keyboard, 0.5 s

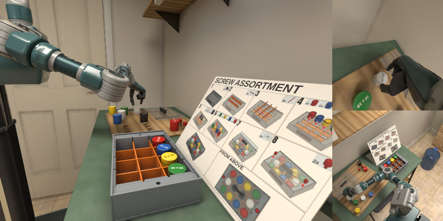R -176 202 979, 0 100 -2, 67 1 75, 29, tips 15 17 124, 15 77 125, 6 43 74, -10 40 66, -21 39 59. Base. Camera 1162, 1 25 97, 100 -3 0

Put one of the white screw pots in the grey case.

> a4 f20 z5 thumb -1 -4 0 index 0 4 0
